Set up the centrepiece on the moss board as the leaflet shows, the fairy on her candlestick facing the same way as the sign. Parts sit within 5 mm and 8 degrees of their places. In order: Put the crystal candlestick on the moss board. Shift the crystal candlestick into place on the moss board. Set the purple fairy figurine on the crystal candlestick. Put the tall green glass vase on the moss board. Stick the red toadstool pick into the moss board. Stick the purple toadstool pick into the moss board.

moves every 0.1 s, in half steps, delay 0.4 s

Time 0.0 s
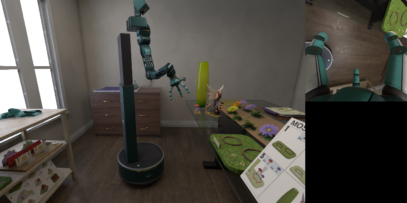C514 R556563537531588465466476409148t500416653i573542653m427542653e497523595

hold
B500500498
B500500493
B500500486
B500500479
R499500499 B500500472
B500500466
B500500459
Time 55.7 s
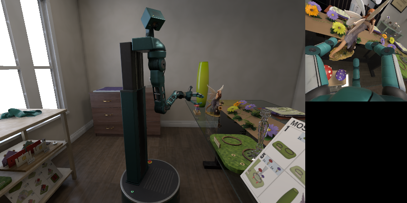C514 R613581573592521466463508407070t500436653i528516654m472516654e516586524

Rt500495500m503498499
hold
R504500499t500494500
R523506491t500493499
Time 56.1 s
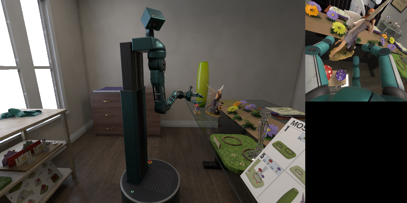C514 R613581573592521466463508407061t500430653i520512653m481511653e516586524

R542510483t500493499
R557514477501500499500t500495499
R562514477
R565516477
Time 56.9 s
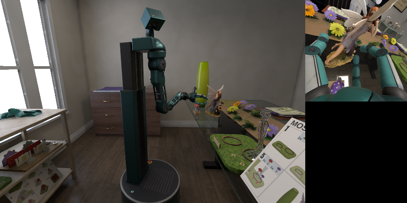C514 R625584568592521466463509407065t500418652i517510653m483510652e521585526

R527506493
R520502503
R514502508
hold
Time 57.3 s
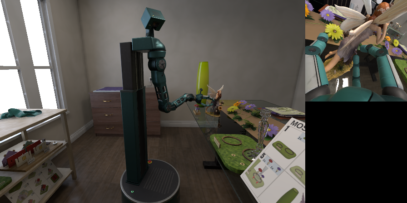C514 R637587564592521466463509407066t500417652i517510653m483510652e526584528

hold
Ri499499500
hold
R500500500t500510500
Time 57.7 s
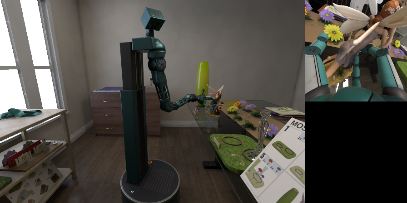C514 R641587564592521466463509407066t500417652i517510653m483510652e528583529

Rt500523505i499499499
Rt500527505
Rt500523503
Rt500522501i500500499
Rt500521500i501501500
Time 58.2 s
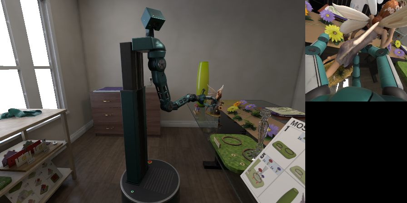C514 R641587565592521466464509407061t500423653i517510653m483510652e528583529

Rt500518500i502501501
Rt500518499i503502502
Rt500519498
Rt500519497i500500501
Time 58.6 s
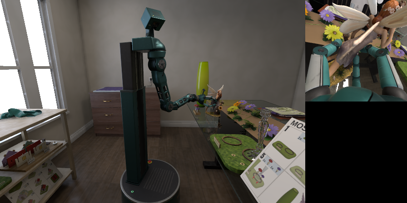C514 R641587565592521466464509407039t500456657i516509652m483510652e528583529

R500500500497500500500i498499500
Rt500518497i496498499m502499500
Ri495497497
R499498499
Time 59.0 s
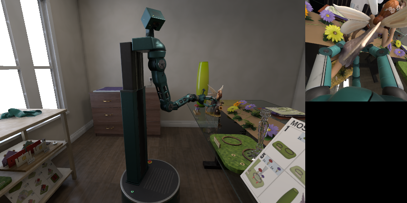C514 R641587565592521466464510407038t500461658i519511653m482510653e528583529

R499488499
R499478496
R500470483499504499500
R499466465499510499500m501499499
R496462442499518499500m502499498
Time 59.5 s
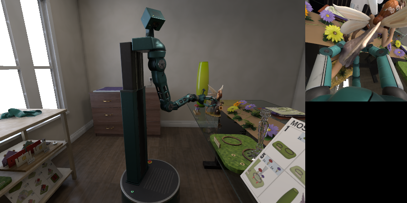C514 R641587565592521466464509407037t500461658i518511653m482510653e528583529

R494460424500522500500i495497497m502499497
R496460414501526499500m503498497
R496460411501526499500
R496460408499528499500m505497498
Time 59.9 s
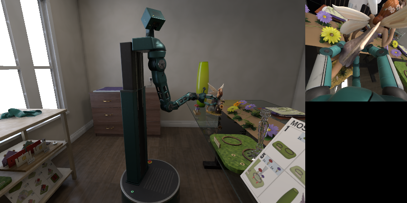C514 R641582561591521463461508408037t500461658i518511653m482510653e528583529

R496458408499528499500
R496458411499528499500
R494456412500528500500
R494456412500528500500
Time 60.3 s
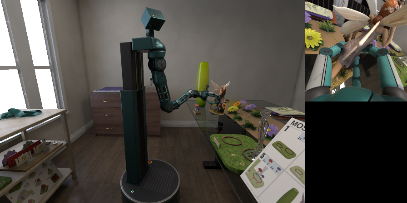C514 R640575544583521448446509416037t500461658i518510652m482510652e528584526

R494456412500526497500
R494456412499526499500
R494452412500526500500
R496452414500528500500
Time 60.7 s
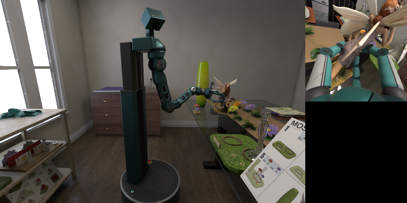C514 R638565522569521431429508430037t500461658i518510652m482510652e532583525

R496452414499528499500
R496454414499526499500
R494452412500526500500
R493452414500526500500
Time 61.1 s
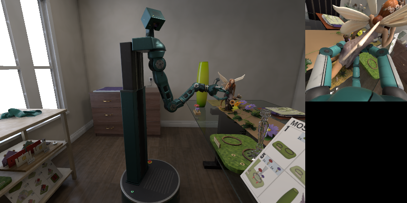C514 R637556503556521420417509445037t500461658i518510652m482510652e538581523

R494452415500526500500
R496452414499526499500
R494450412499526499500
R493452414500526500500
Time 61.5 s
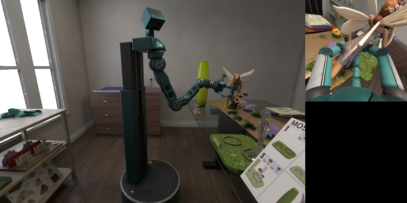C514 R636547485539520410408509462037t500461658i518510652m482510652e547577521

R493452414501526499500
R493454414500526500500
R493454411499526499500
R493456411499526499500
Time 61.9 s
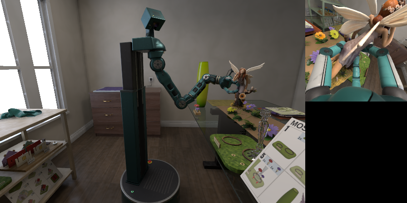C514 R634537466522520404402509480037t500461658i518510652m482510652e558571515

R493458411500526500500
R491460410500526500500
R491462410500526500500
R493464408499526499500
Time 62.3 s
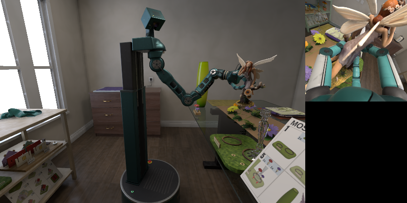C514 R633528447503520402400509499037t500461658i518510652m482510652e568563508

R491466407499526499500
R490474405500526500500
R490482408500524500500
R491492418500522500500
